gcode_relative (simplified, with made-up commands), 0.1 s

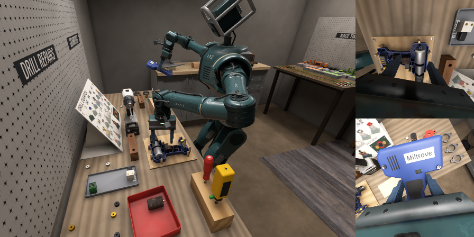R 405 -223 300, 41 0 -91, 0 -100 0, 57. L 348 350 113, 1 -1 -100, 100 5 1, 68. Base. Camera 300 984 592, -2 -87 -50, -100 1 3

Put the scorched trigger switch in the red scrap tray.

T1 G91 G1 X0.0 Y0.0 Z0.0 A0.0 B0.0 C0.0 S47.1
T2 G91 G1 X-7.8 Y0.9 Z-0.1 A0.5 B-0.1 C-7.0 S68.1
